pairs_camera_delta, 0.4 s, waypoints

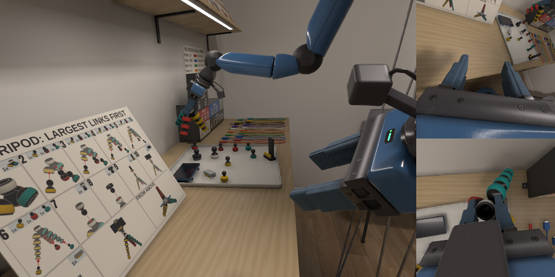R -82 -116 1038, -47 76 44, 19 -40 90, 33. L 134 50 321, -43 33 84, 55 -64 53, 60. Base. Camera 1167, -8 -96 -26

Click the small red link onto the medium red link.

R: position x=+2 y=+3 z=+70 rotation rx=+10.4 ry=+0.2 rz=-16.6 grip=-33 | L: position x=+1 y=+0 z=+0 | base forward=+0 left=+0 turn_left=+0.0
